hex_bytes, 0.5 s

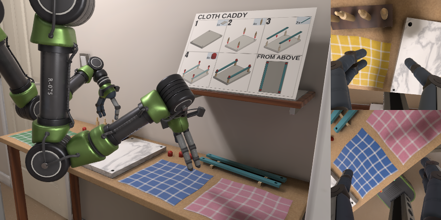R 61 329 807, 24 94 24, 27 17 -95, 126, tips 0 -75 146, 12 74 147, -12 74 147. L -263 353 1298, 3 100 5, 83 0 -56, 73, tips 0 46 146, 12 -45 147, -12 -45 147. Base. Camera 501, 0 24 97, 100 -1 0

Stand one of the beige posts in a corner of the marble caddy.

80080080080080080000080080080080080080080080080095D7F281F7FD76D755A228007527ED80088C7F380088C7F3800800800
